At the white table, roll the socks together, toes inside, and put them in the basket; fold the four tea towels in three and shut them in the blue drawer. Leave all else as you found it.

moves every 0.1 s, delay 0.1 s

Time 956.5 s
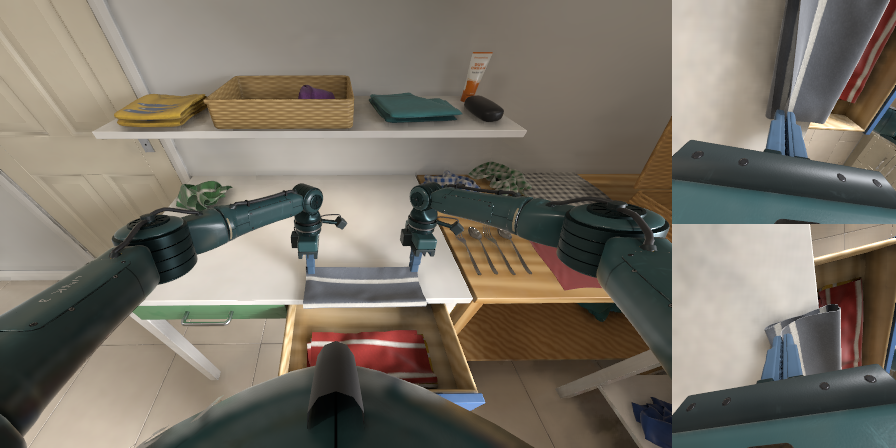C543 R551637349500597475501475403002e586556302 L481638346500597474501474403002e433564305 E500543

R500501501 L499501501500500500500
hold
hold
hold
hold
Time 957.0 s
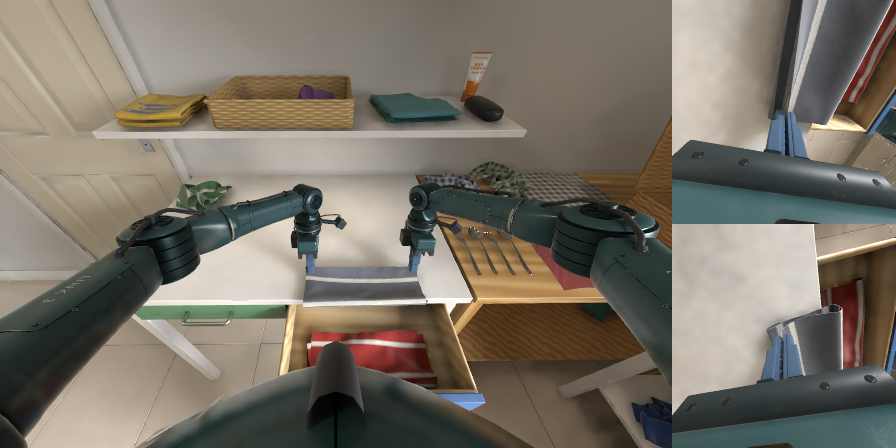C543 R551637350500597474501474403002e584556303 L481638347500597474501474403002e434565305 E500543

hold
R500500499
R500500498 L501500500
R501501496
R501501496 L501500500499499500500
R500501496
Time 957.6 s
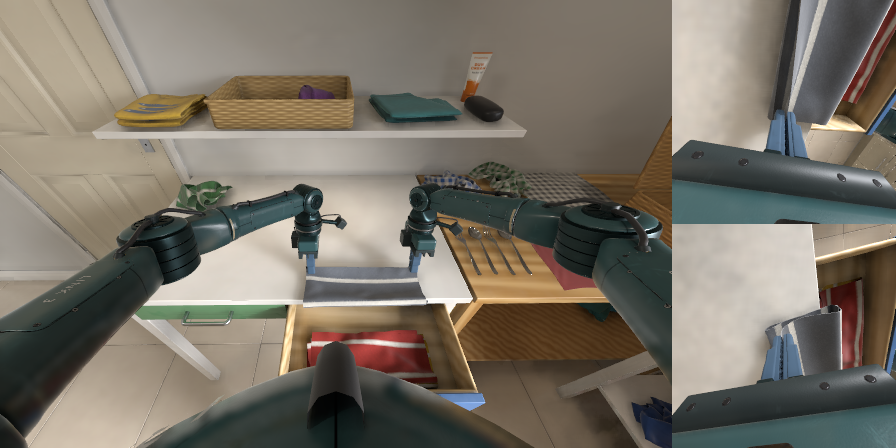C543 R551637349500597474501474403002e585556302 L481638347500597474501474403002e435565305 E500543

R499501497e501497500
hold
hold
hold
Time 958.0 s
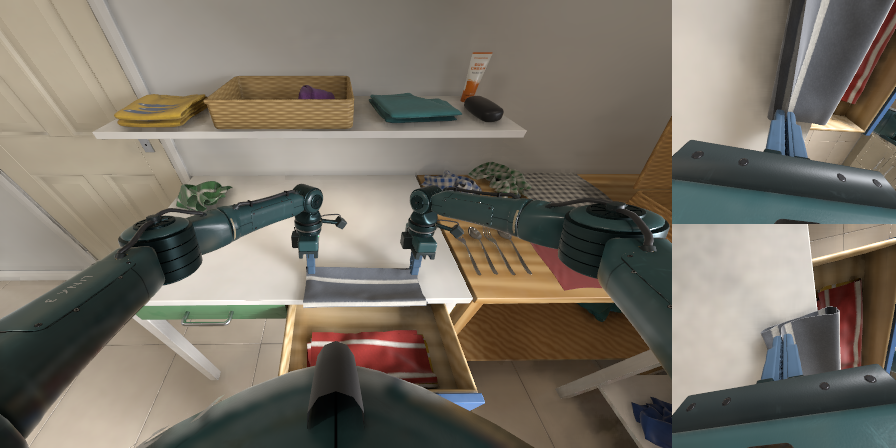C543 R551638348500597474501474403002e586556302 L481638347501596474502474404002e435565305 E500543

hold
R500500500500500500510 L500500500500500500510
hold
L500500501500501500500
R500499500500500500504 L500500501500501500505
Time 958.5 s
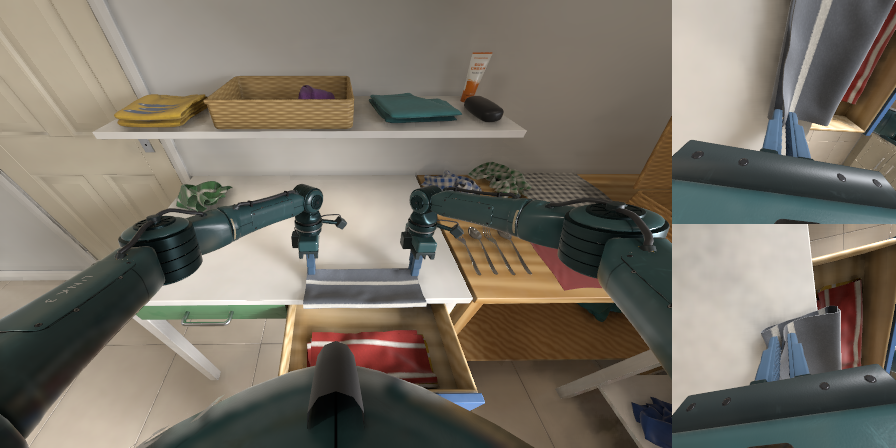C543 R551638348500597474501474403012e586556302 L481638347500596474502474404011e435565305 E500543

L500500501
hold
L500500500501500500500
L500500500
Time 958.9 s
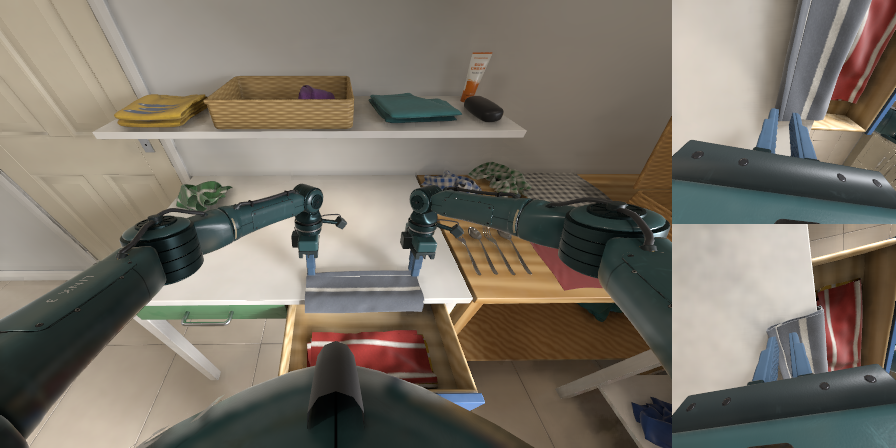C543 R551638348500597474501474403016e586556302 L481638347500596474501474404016e436565305 E500543

hold
hold
hold
hold
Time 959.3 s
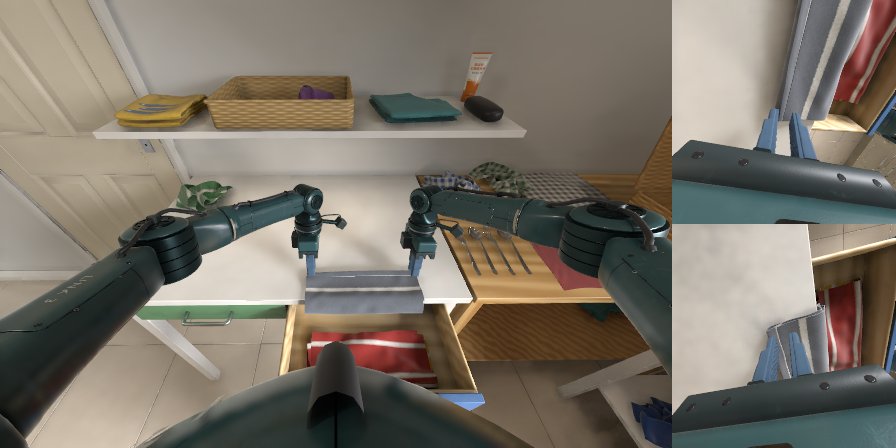C543 R551638348500597474501474403016e586556302 L481638347500597475501475403016e435565305 E500543

R500499503502500500500 L500498503502500500500
R500497506505500500500 L500496506505500500500
R501493508511501500500 L500492508511500500500e482491501
R501489508516501500503 L499489507516500500503e473488501
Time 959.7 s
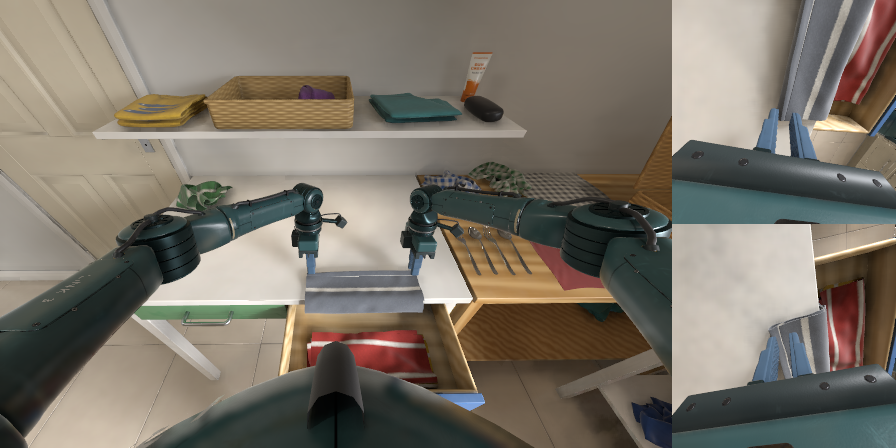C543 R551637349500597477501477403016e587555302 L481638349500597478501478403016e434564305 E500543

R501485503519500500500 L499485502519500500500
R500483497520500500500 L500484496519500500503
R500485492520500500500 L500485491520500501500
R500488489520500500507 L500488488520500501505
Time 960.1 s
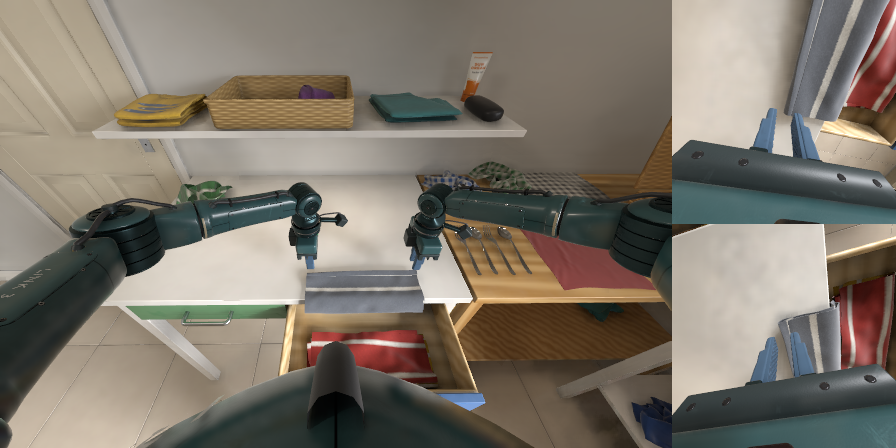C543 R551631350500600503500503400019e599549296 L481632350500600503501503400021e422559305 E500543

R500494484520499500500 L500494483520500500500
R500499478520499500505e523498479 L500499479519500500505
R500502475519500501500 L501502476519500500500
R499502476520500501505 L500502476520500500505
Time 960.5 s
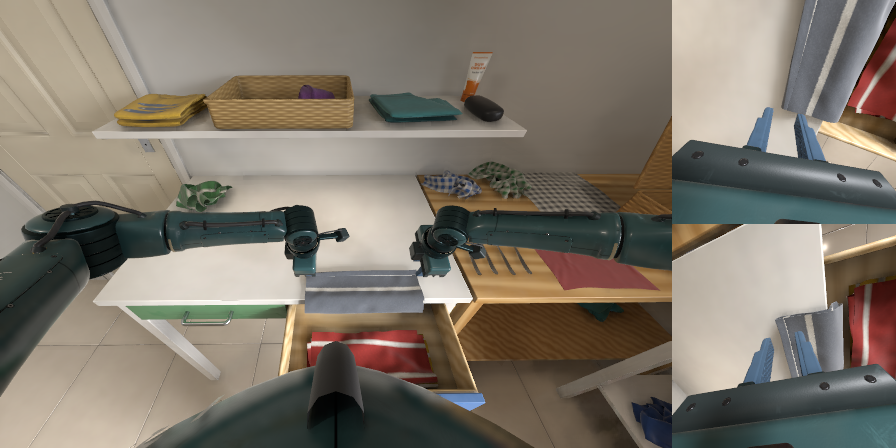C543 R552628344500595532501532405031e609547288 L481629343500595532501532405031e412558302 E500543

R500502476520500500500 L500502476520500500500
R500502476520500500505 L500502477519500501504
R500502477520500500500 L501503476519500501500
R500503478519500500504 L501504477519500500505
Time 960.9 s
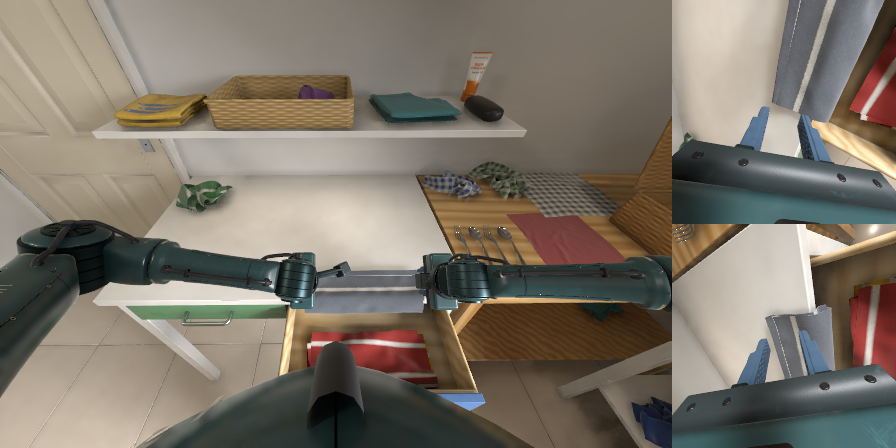C543 R552629333500582558500558418041e616552279 L481629333499582558501558418040e409563299 E500543

R499508479516500500500 L502509479516500500500
R498513481513500500505 L503513481513500501505
R497517481512500499500 L504517482512500501500e515521495
R498516482511500499504 L504517482511500500504e515521494
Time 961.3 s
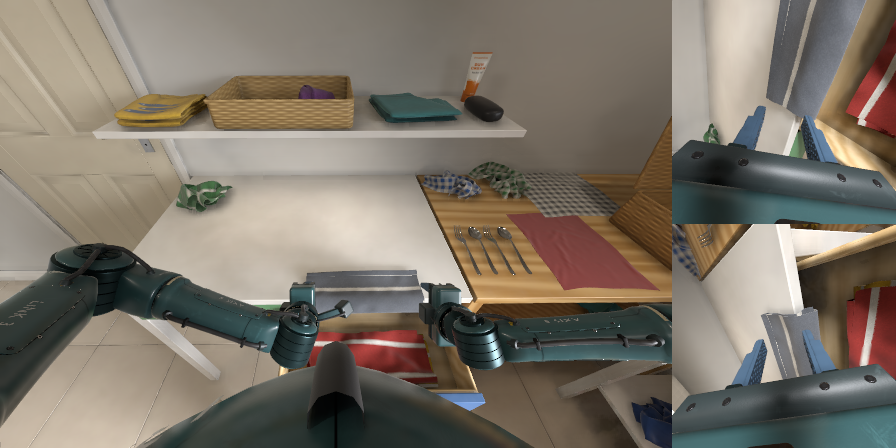C543 R551632324499566575500575434050e618561273 L482632324499566575501575434050e412572296 E500543

R498516482510499500500 L504517482510500500500e515521493
R498514484510499500500 L503515483509500500500
R499511487508500500500 L503511487507500500500
R498507492505500500500 L501507492505500500500
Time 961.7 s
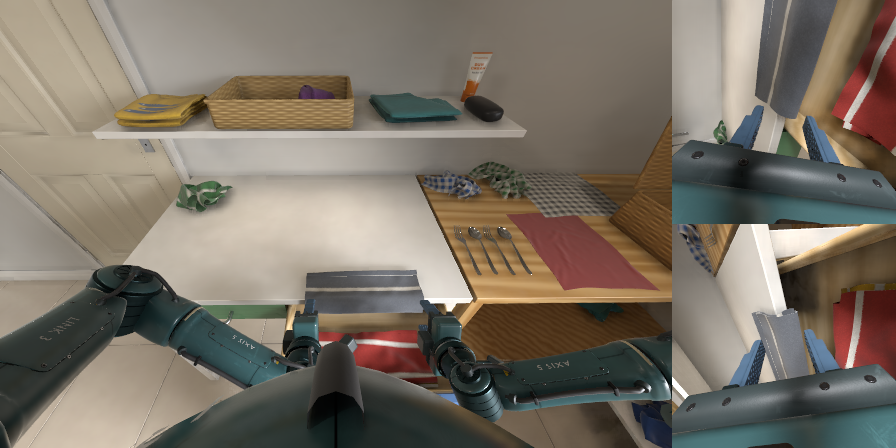C543 R550639317499554584500584446054e615570270 L484639316499554584501584446054e418581294 E500543

R499503496 L500503497
L500501499
hold
hold
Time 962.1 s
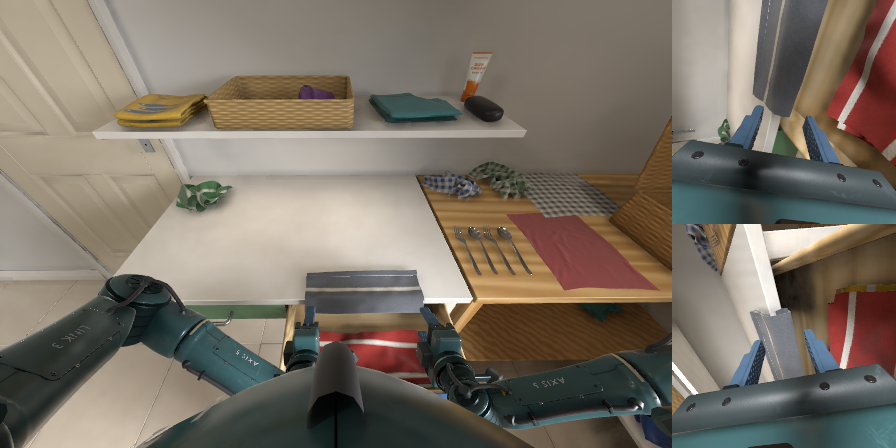C543 R550641314499550586500586450054e614573270 L484641314499550586501586450054e420583292 E500543

R500502501 L500502501
R500505502 L500505502
R500510504 L500510503500500501500
R500513505e494504506 L500513504
R500513507 L500513507
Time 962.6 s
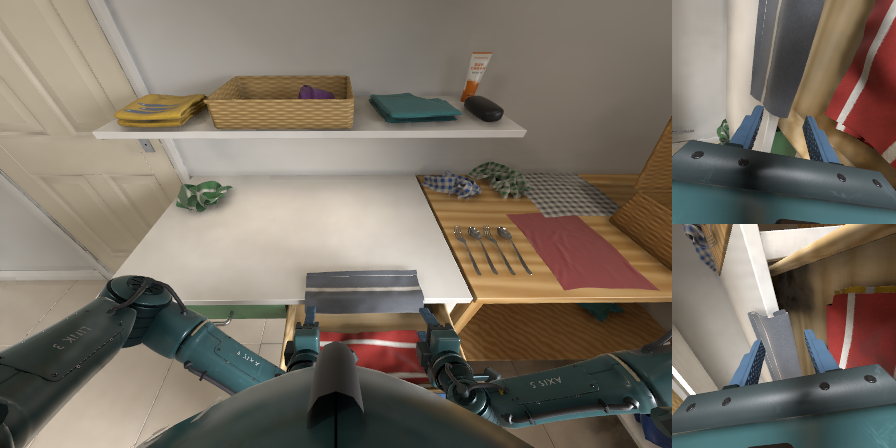C543 R550643315499550586500586450054e613574270 L484643315499550586501586450054e420584292 E500543

R500511510 L500511510
R500506514 L500506514
R500502517 L500502517
R500499518 L499499519e500491506
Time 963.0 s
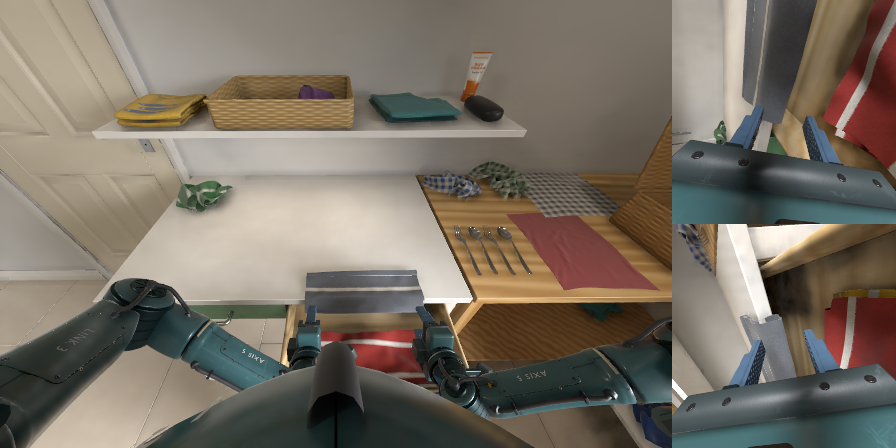C543 R550647319499550586500586450054e611575272 L484648318499550586500586450054e421585292 E500543

R500499519 L500499518
R500499518 L500499517
R500500516 L500500515
R500499511 L499499512
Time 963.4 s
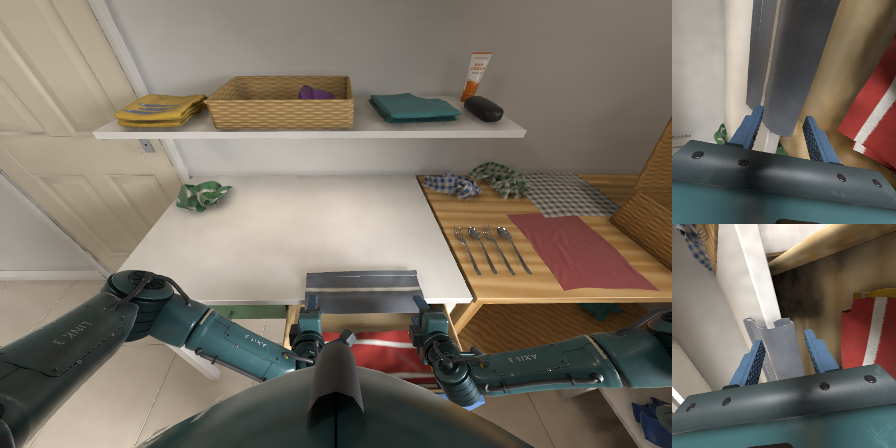C543 R550647327499550586500586450054e610574274 L484648326499550586500586450054e421582293 E500543

R500499507 L500499508
hold
R500500501
hold
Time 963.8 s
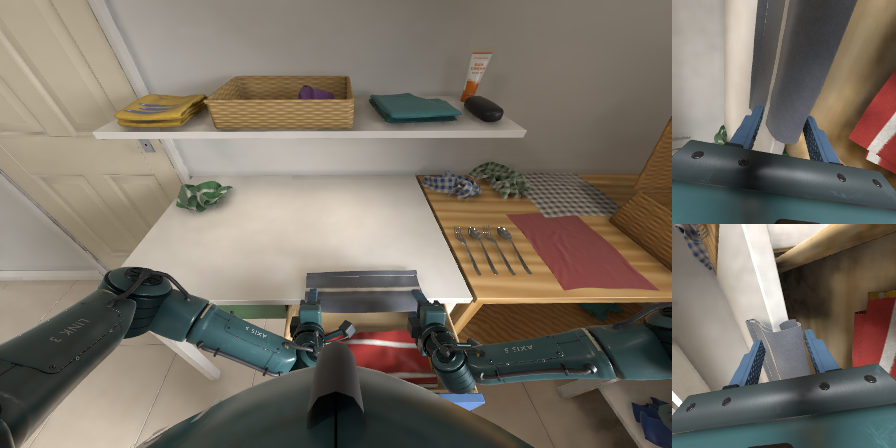C543 R550647331499550586500586450054e610573275 L484648330499550586500586450054e420581294 E500543

hold
R500498499 L500498500
R500495499501500500495 L500495499501500500495
R500494499 L499494499
R499494498500500500488 L500495498500501499489
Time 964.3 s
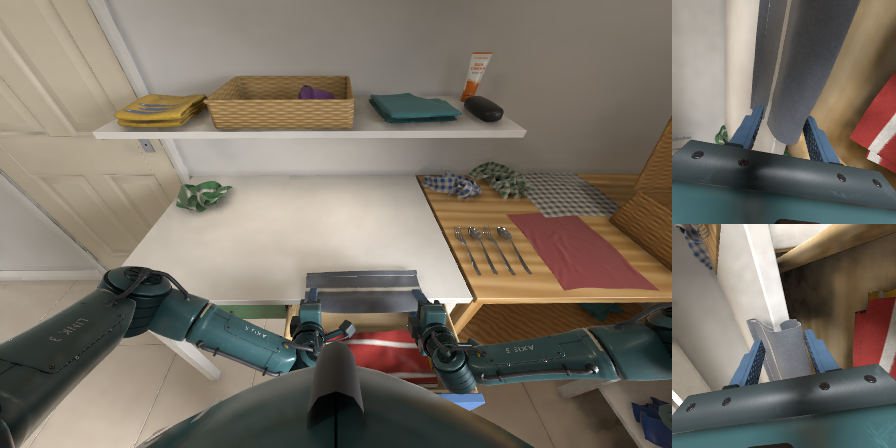C543 R550646330499550587500587450051e610573275 L484647330499550587500587450051e420581294 E500543

R499495497 L500495498
R500495497500500500488 L500495497500500500488
R501496497 L500496496
R501496497500500500484 L500496496500500500490
